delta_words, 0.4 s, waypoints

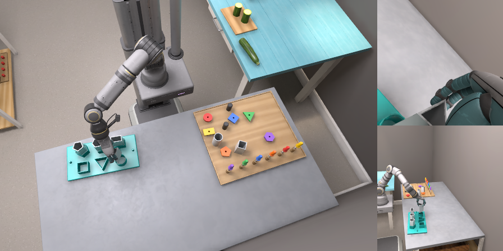R -277 1022 323, 0 100 0, 28 0 -96, 29, tips 12 17 104, 21 59 105, 5 59 105. Base. Camera 1988, 4 91 41, 100 -4 0

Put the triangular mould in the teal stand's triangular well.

R left 74 down 17 near 12 cw 4 close 15t502519496i498489497m501490497 B500500500
